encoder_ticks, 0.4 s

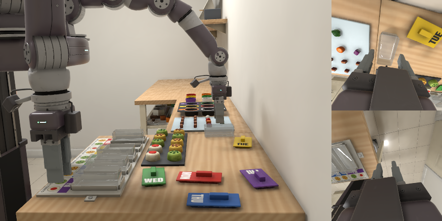R joints 48 35 44 111 0 -9 -48, 225 -368 109, 0 0 -100, 0 -100 0, 28. L joints 10 76 12 53 0 38 -10, 565 276 70, 1 0 -100, 0 -100 0, 69. Torso joints 915. Base. Camera 487 -948 330, -9 98 -18, 100 9 -4
2589,2445,2547,3309,2049,1942,1504,28,2160,2916,2189,2649,2047,2482,1940,69,915,0,0,2048

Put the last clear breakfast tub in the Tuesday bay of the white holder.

2589,2445,2547,3309,2049,1942,1504,28,2161,2982,2175,2598,2046,2481,1944,69,915,0,0,2048
